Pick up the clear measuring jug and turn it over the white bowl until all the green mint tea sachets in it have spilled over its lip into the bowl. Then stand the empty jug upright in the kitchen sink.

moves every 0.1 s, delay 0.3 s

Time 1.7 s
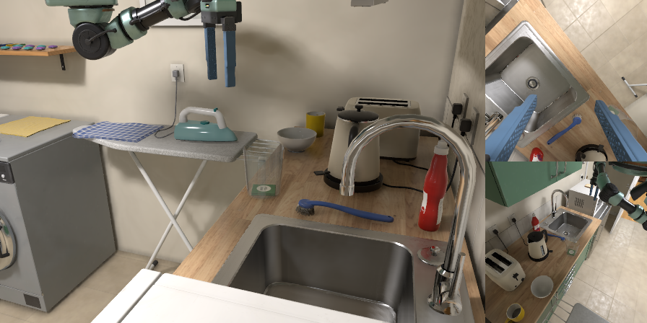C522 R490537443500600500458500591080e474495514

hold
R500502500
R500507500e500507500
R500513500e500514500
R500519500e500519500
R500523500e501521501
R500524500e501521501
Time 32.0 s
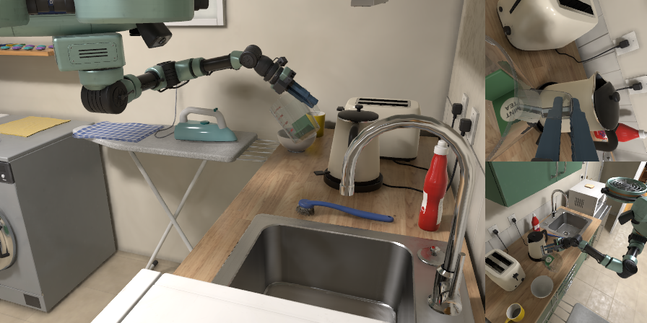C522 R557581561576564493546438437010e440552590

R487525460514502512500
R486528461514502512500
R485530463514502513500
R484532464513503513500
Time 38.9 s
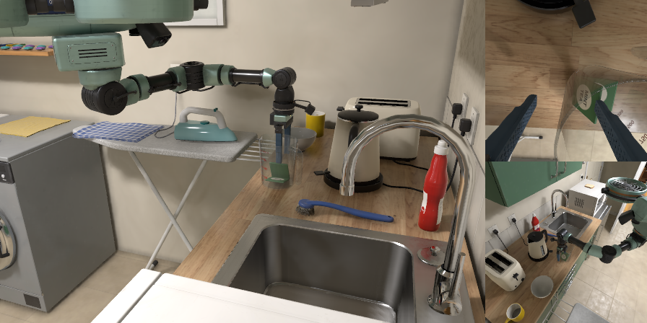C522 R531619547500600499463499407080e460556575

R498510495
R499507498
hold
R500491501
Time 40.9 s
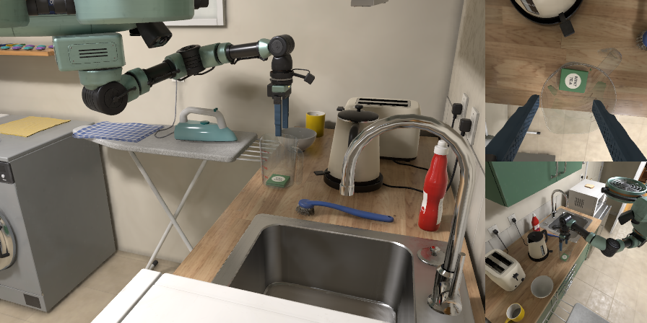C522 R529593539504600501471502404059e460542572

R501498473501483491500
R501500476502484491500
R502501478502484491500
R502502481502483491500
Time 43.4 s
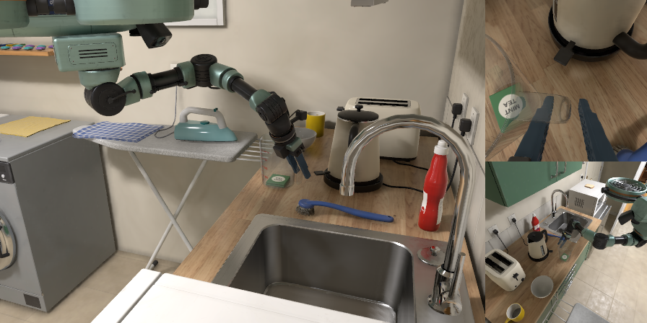C522 R543620521538587532559504419034e472548557

hold
hold
R500498500
R500492500
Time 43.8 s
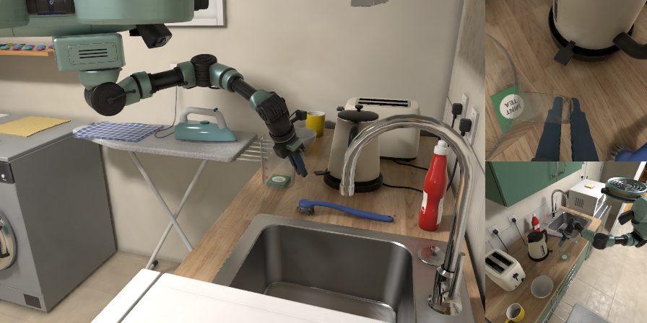C522 R543620521539586532559504419010e472548557

R500482501
R500470504499500499500
R500460508497500498500
R501456515494499496500
R502456522491499493500
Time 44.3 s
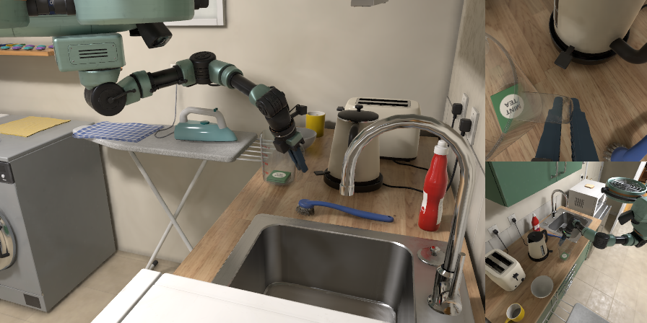C522 R543612521539587531559502419010e470545559

R504459528489499491500
R507463531487499490500
R510469530486499490500
R512474530486499490500
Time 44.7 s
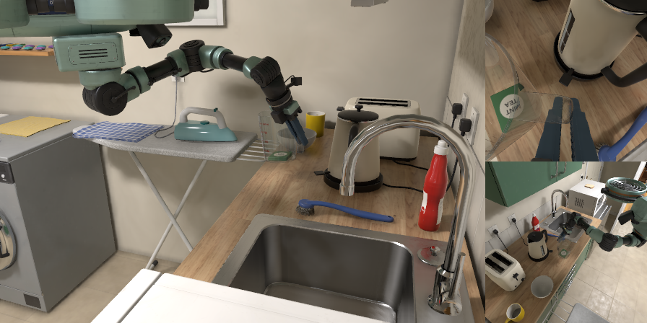C522 R544594530548586520559486421010e460538571

R513478528486499489500
R514480527487499489500
R515483526487500489500
R516486527486500489500
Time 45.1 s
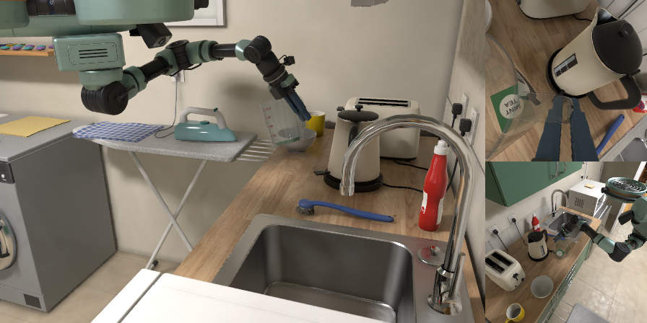C522 R549582543561579502556459428010e448541583

R516488527486499489500
R517489528487499489500
R518491529487499488500
R518493528487499489500
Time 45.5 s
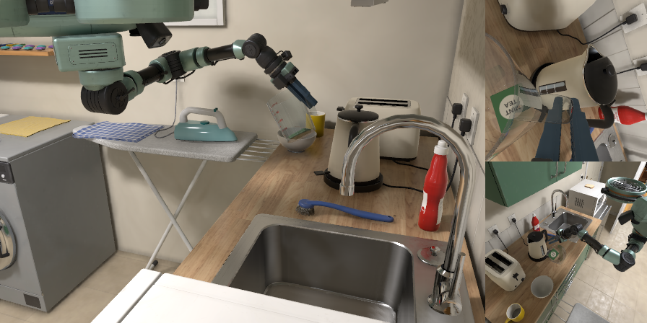C522 R556575555573567487548436440010e441551590

R516495526488499490500
R514496522490499492500
R508498513494499495500
R502499504
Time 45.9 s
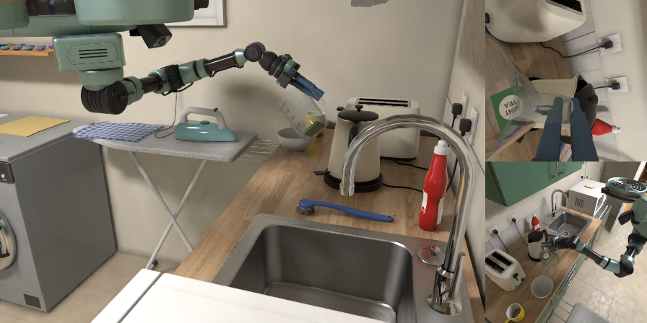C522 R564572567583550476536418455010e440562591

hold
hold
R505499509496500497500
R509499518492500493500
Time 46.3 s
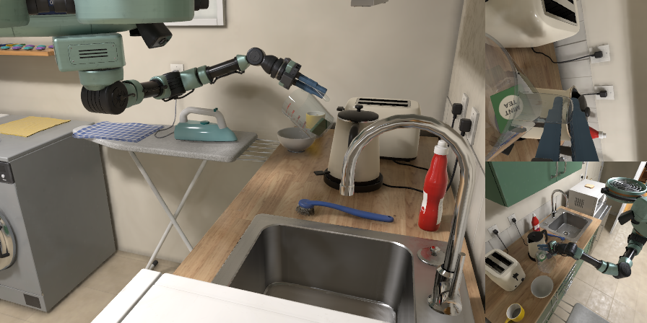C522 R566572570585545474533415460010e440565591

R511501523489500491500
R510502525487500490500
R507503527487500489500
R504502527487499488500
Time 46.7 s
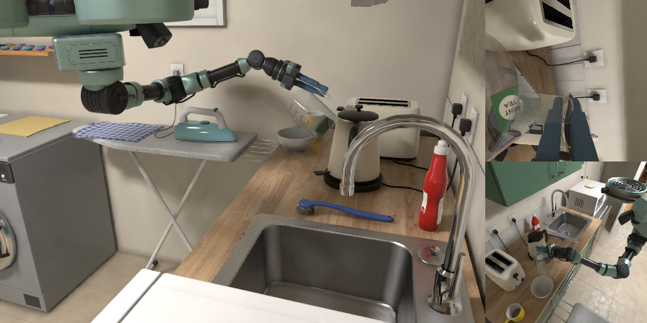C522 R570572577589535469525408469010e441572589

R500496527487499489500
R497491526486500489500
R493489525486500489500
R490490523487500489500
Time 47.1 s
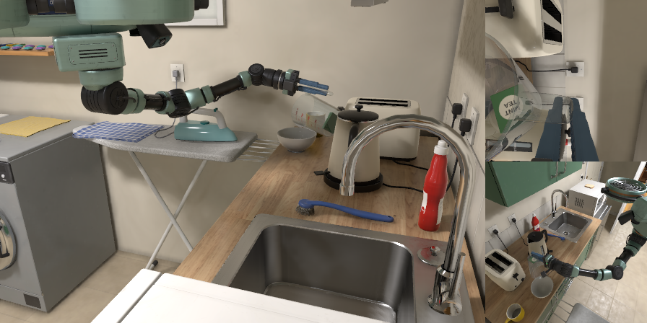C522 R572572589593512465509401489010e444582585

R487492522487500488500
R484494521486500488500
R482495522486499489500
R482495522487500489500
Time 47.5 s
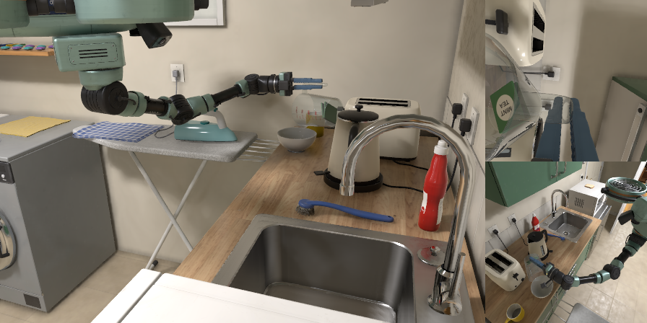C522 R568568599593489464492401510010e446586582

R482497522487500489500
R483499520487500489500
R484501519488500490500
R487501515490500491500
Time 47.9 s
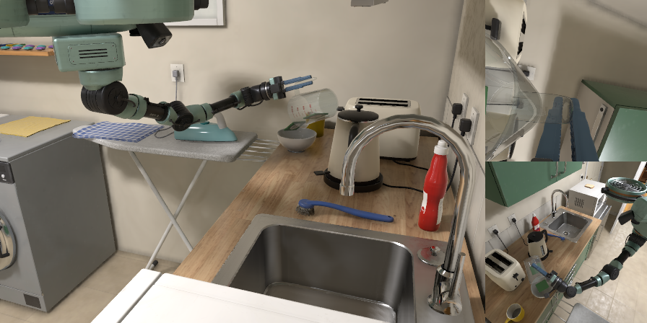C522 R560566609589467469476408530010e445590580

R493500509494500495500
hold
hold
hold
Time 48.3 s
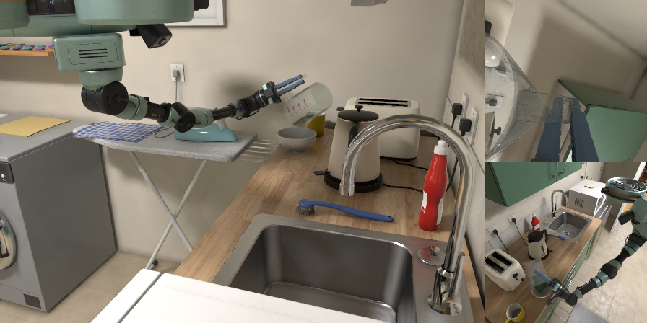C522 R554567616584452475465417543010e447590579

hold
hold
R500495497504500503500
R499490494509500507500
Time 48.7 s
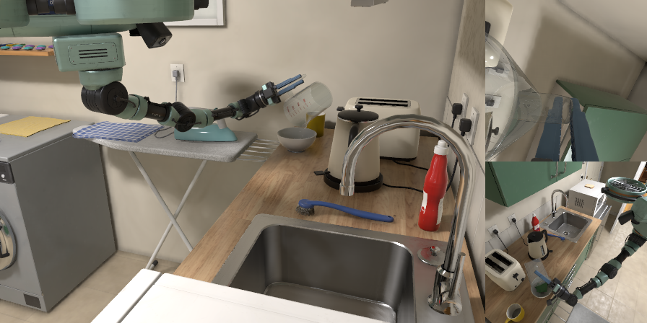C522 R554567616584452475465417543010e447590579

R498490488511501510500
R497493481513503510500
R495497474514505510500
R494500469514507510500
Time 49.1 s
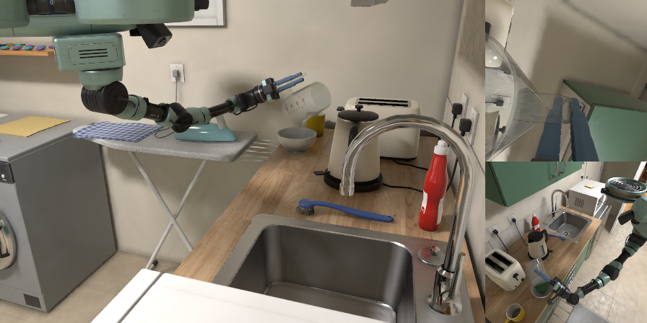C522 R554564613588464470474409533010e442592582

R492504464513508509500
R491506461513510508500
R491508457513511508500
R491508455513512507500
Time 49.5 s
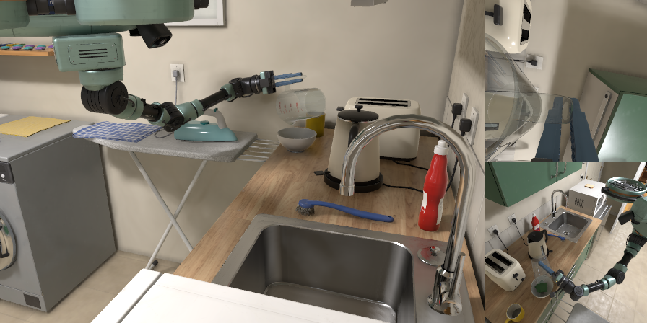C522 R551564600589485456490402515010e435592586

R491509455512513506500
R491510457512514505500
R491510458512514504500
R491508458512514503500
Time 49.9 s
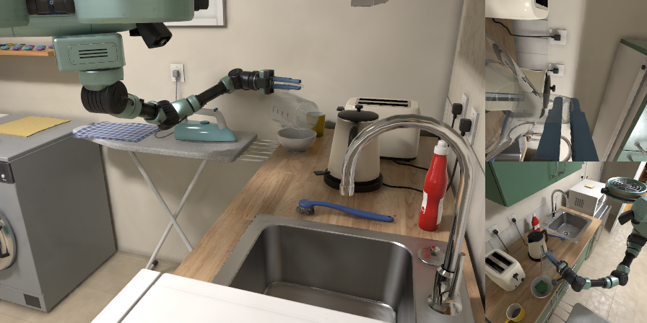C522 R547568580580504440502400496010e432590588

R491504459512514503500
R492500459512514503500
R492498460512514502500
R492498460512514501500
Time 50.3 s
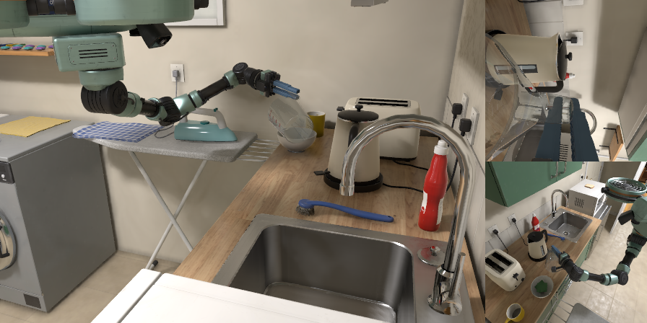C522 R543571562565521427504403477010e435586588

R492499460513514500500e517487495
R493500461513514499500
R493500461512514499500
R493501461512514499500
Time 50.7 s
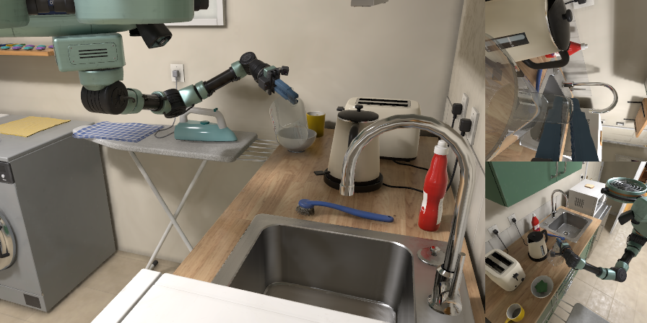C522 R540571544548536420499409458010e441580587

R493502461512514498500
R494503462512514497500
R495504462512514496500
R495504462512513495500
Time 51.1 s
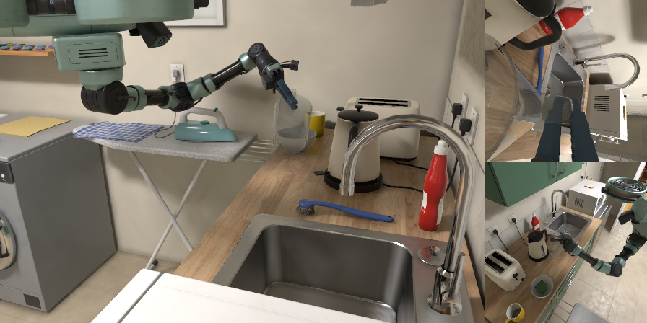C522 R536571527532551420486419443010e449573584

R495505462512513495500
R495506463511514495500
R496506463510514494500
R497507463510513493500
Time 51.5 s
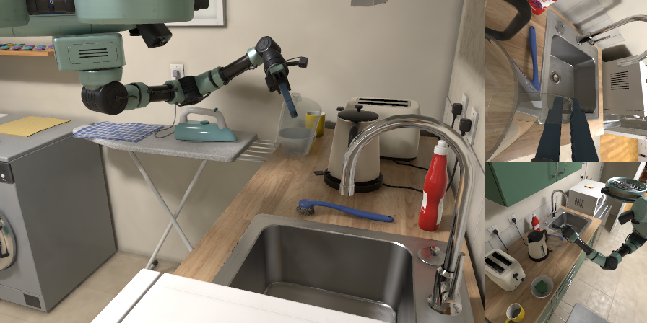C522 R534574510519563425468432434010e457567578

R498508462511513492500
R498508462510514492500
R498509463509514492500
R498511463509514491500
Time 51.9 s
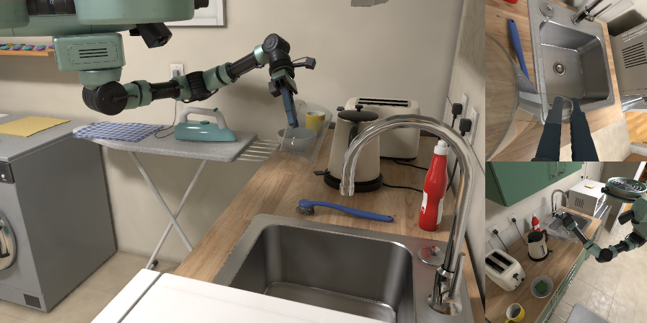C522 R532577493511573433448447433010e465562569

R499512463509513490500
R500515463508513490500
R500517462507514490500
R501519462507514490500
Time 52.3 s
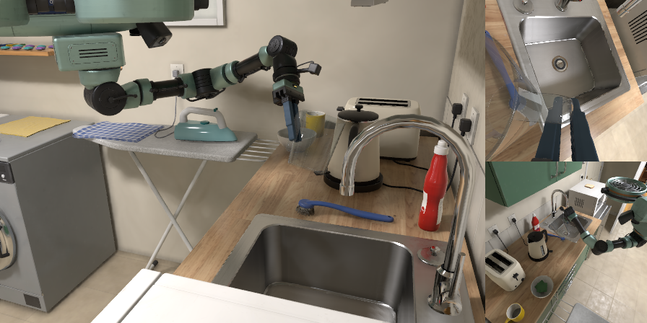C522 R532582477508581441428464440010e472558558

R501521461506514489500
R501523458505514489500
R502526457505513490500
R502529457504513490500
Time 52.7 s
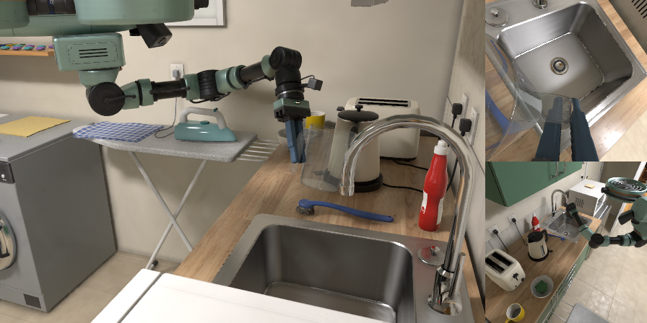C522 R532591460508585448413481455010e477558546

R502533458503513490500
R502533463502511492500
R501521479501506495500
R501507494
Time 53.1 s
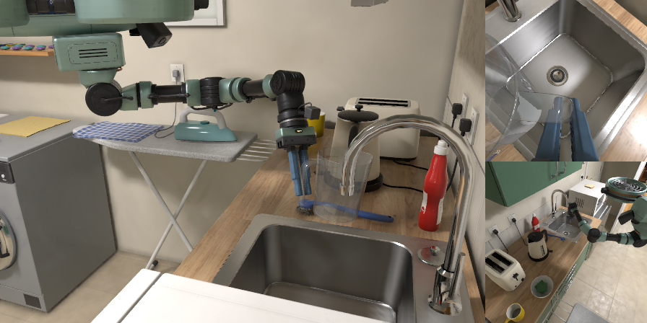C522 R532604441510587451403497474010e480562530

hold
hold
hold
hold
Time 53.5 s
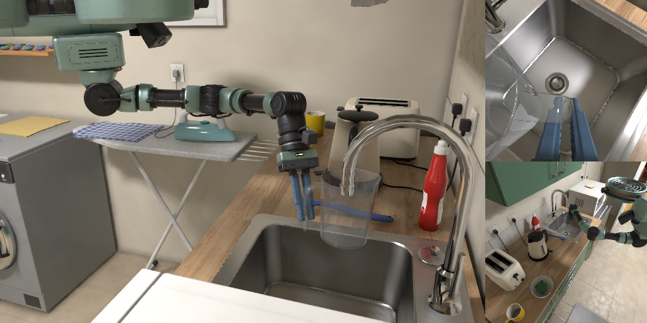C522 R533609435511587452402501479010e480564525

R501519489500503498500
R501539478500506497500
R500550479500505498500
R501552488500502498500
R501553496
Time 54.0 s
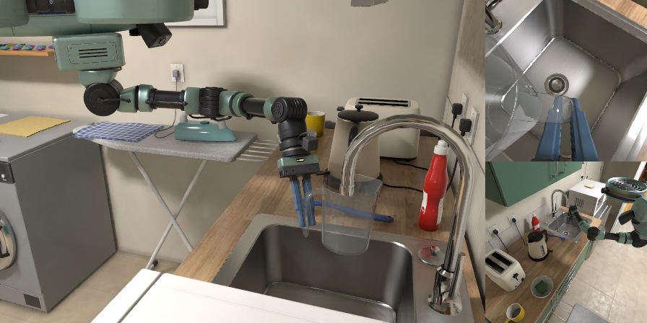C522 R533618430510587451401503484010e480568521

R500553499
R500552500
R500548500
R500540500
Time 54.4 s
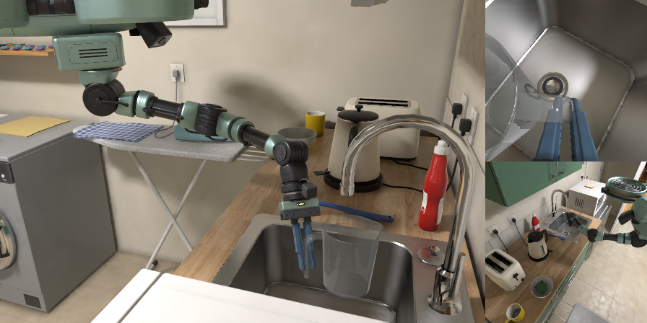C522 R533641427510586451401504486010e477579516

R500531500
R501522500
R501514500
R500506501
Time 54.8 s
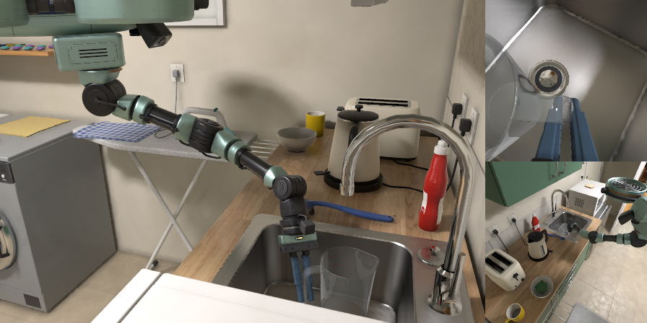C522 R533659427510586451401504486010e474587510

hold
R500502501
R500502501501500501500
hold
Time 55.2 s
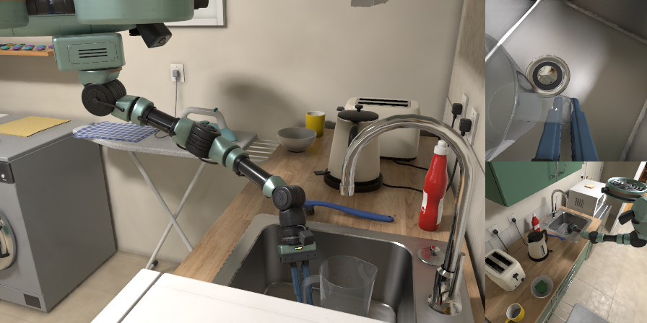C522 R533663427511586450401505486010e473588509

hold
R500503501500500501531
hold
hold
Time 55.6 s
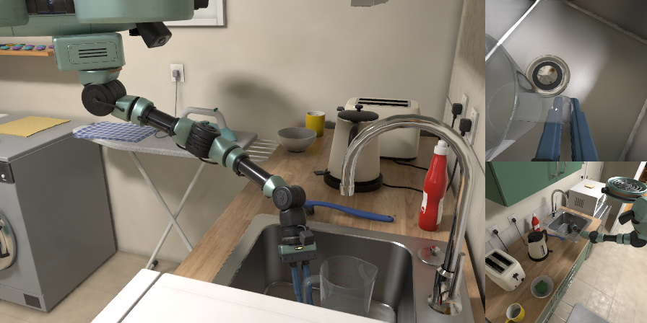C522 R533663427511586451401504486010e473588508

hold
R500497501
R499489506501500500500
R497479512502500500500
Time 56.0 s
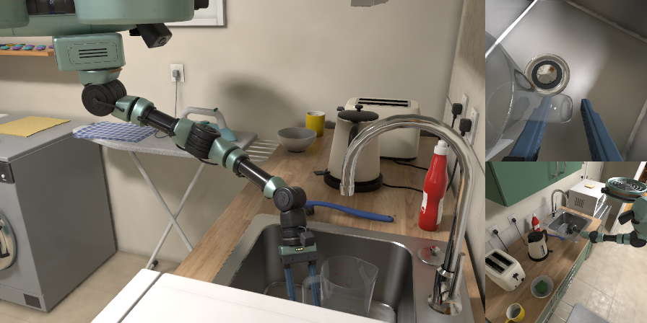C522 R533663427510586451401504486041e472588507

R494468518505500501500
R491461522508500502500e509482526
R489458522509500502500e508478523
R487457521509500503500
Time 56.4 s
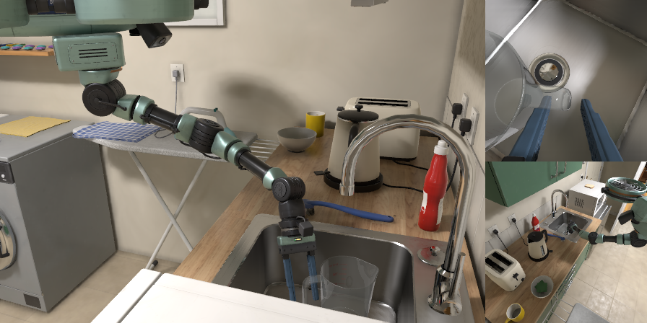C522 R532655432510588454401504486041e476584516

R485457518507500502500
R483457515
R484461513502500501500
R486468509
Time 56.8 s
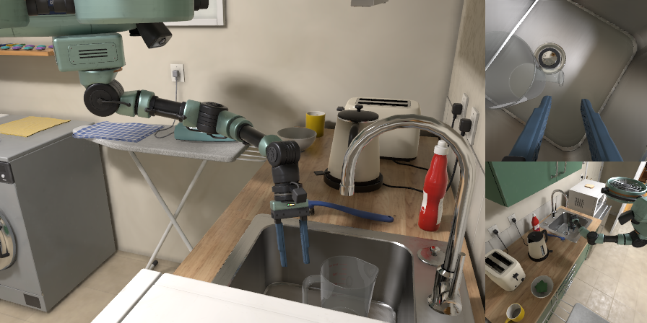C522 R526636441508593465401504486041e479574526

R491482504500501501500
hold
R500499500
hold
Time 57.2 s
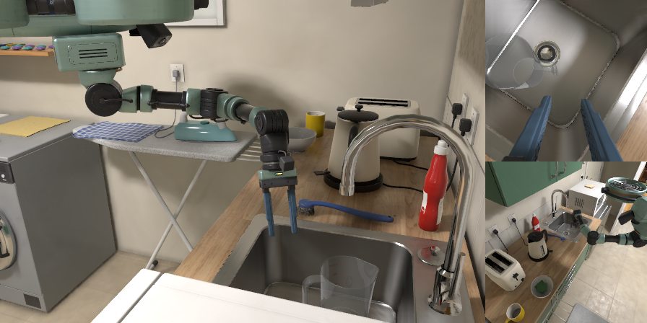C522 R520623445508594467401503486041e479567533

hold
hold
hold
hold
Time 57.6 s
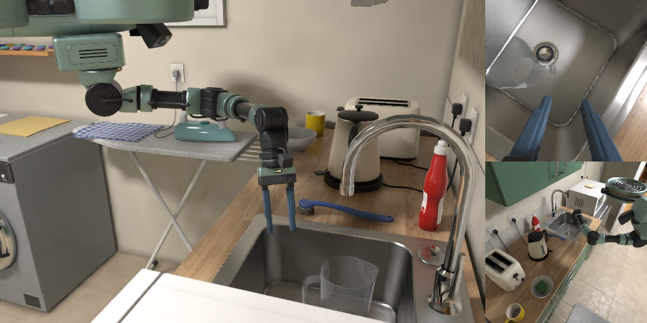C522 R520623445507594466401503487041e479567533

hold
hold
hold
hold
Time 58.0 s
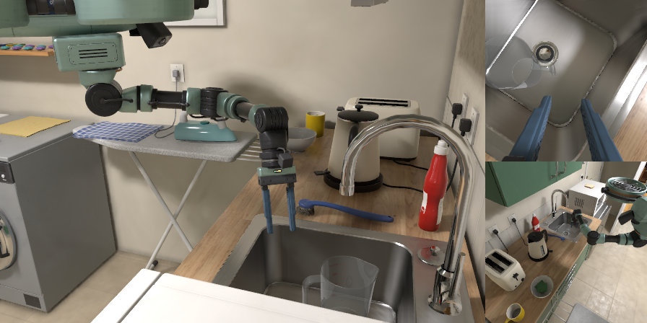C522 R520623445507594466401503487041e479567533

hold
hold
hold
hold
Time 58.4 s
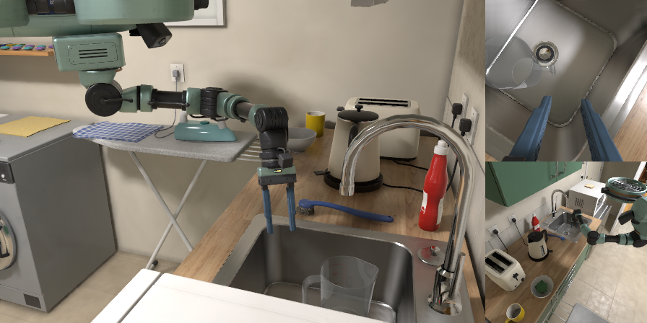C522 R520623445507594466401503487041e479567533

done
